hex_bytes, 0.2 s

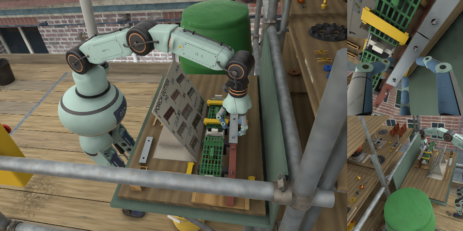R 154 681 705, -2 100 -1, 98 1 -19, 54, tips 0 -35 147, 30 18 147, -31 18 147. Base. Camera 879, -7 65 76, 99 11 0

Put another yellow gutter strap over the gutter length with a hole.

8007FE7938008008009FE800800800800800800800800800800800800
